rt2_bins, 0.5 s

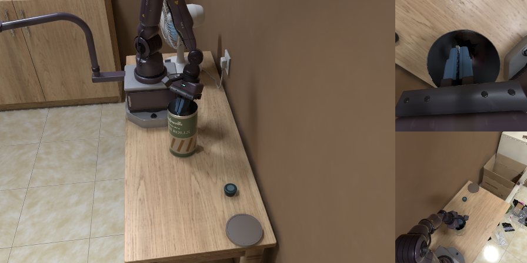R 253 93 197, 31 -31 -90, -70 -72 0, 2. Camera 1195 1 941, -74 12 -67, 14 99 2

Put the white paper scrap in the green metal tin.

0 128 128 117 128 129 128 169
